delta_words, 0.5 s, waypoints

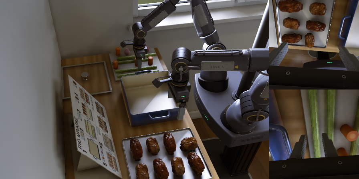R 25 997 1270, 0 100 0, -20 0 98, 33. L 161 803 761, 0 100 0, -22 0 98, 110. Base. Camera 1946, 0 68 73, 100 0 0

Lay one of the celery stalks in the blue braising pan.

R down 53 cw 1 L right 0 tipaway 0 B500500500
